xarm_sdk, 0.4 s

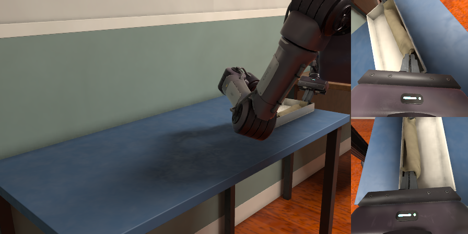R 426 -387 32, -2 71 -70, 99 10 6, 2. L 421 -149 30, 2 -71 -70, -83 38 -41, 4. Base. Camera -324 1004 434, 71 -65 -28, -68 -73 -3
right.set_servo_cartesian([426.4, -387.3, 32.4, 174.7, -45.1, 99.2])
right.set_gripper_position(13)
left.set_servo_cartesian([421.5, -149.4, 29.7, -150.0, -35.6, -132.9])
left.set_gripper_position(28)
base.move(0.0, 0.0, 0.0)

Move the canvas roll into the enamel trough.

right.set_servo_cartesian([432.1, -387.8, 32.3, 174.8, -45.2, 99.2])
right.set_gripper_position(74)
left.set_servo_cartesian([421.2, -149.6, 29.9, -150.1, -35.6, -132.8])
left.set_gripper_position(74)
base.move(-0.1, -0.1, 0.0)
